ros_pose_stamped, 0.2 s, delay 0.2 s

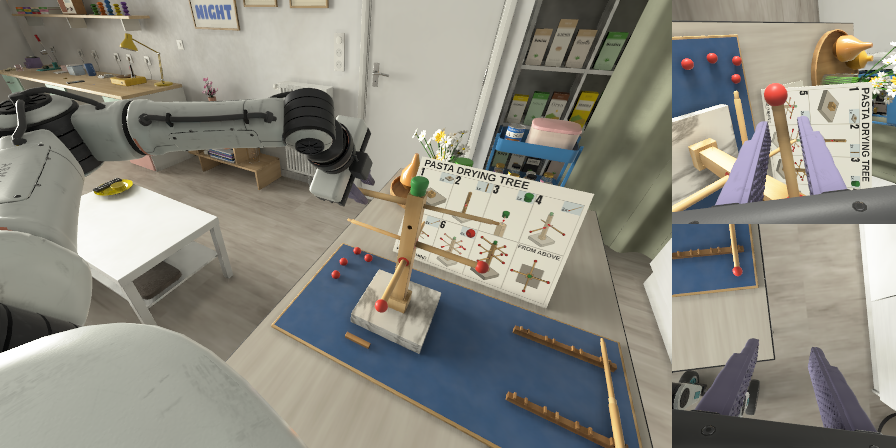R 398 -285 335, 24 0 -97, 1 -100 1, 54. L 543 394 328, 68 19 -71, 68 20 70, 30. Base. Head 45 36. Camera 131 62 624, 57 57 -59, 71 -71 0
right_pose: {position: {x: 0.3984, y: -0.2846, z: 0.3354}, orientation: {x: 0.993, y: 0.005, z: 0.118, w: 0.002}}
right_gripper: {position: 0.0540}
left_pose: {position: {x: 0.5429, y: 0.3941, z: 0.3279}, orientation: {x: 0.556, y: 0.739, z: 0.303, w: 0.231}}
left_gripper: {position: 0.0298}
base: {forward: 0.0000, left: 0.0000, turn_left: 0.000}
head: {pan: 0.787, tilt: 0.627}

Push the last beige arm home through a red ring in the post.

right_pose: {position: {x: 0.4478, y: -0.2429, z: 0.2674}, orientation: {x: 0.994, y: 0.040, z: 0.091, w: 0.035}}
right_gripper: {position: 0.0283}
left_pose: {position: {x: 0.5154, y: 0.3892, z: 0.3576}, orientation: {x: 0.556, y: 0.739, z: 0.303, w: 0.231}}
base: {forward: -0.0001, left: 0.0000, turn_left: 0.000}
head: {pan: 0.788, tilt: 0.629}
